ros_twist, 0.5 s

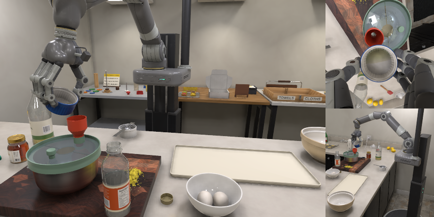R 759 -23 286, 11 -13 -99, 97 -21 14, 82, tips 0 -55 176, 30 43 178, 0 50 178, -30 41 178. Base. Camera 1283 506 445, -90 -33 -28, -35 94 0

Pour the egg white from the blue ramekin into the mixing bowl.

twist: {linear: {x: -0.001, y: 0.030, z: -0.010}, angular: {x: -0.83, y: 0.00, z: -0.01}}
gripper: {position: 0.067}
thumb: {thumb_x: 0.000, thumb_y: 0.000, thumb_z: 0.000}
index: {index_x: 0.000, index_y: 0.000, index_z: 0.000}
middle: {middle_x: 0.000, middle_y: 0.000, middle_z: 0.000}
ring: {ring_x: 0.000, ring_y: 0.000, ring_z: 0.000}
cmd_vel: {linear: {x: 0.000, y: 0.000}, angular: {z: 0.000}}
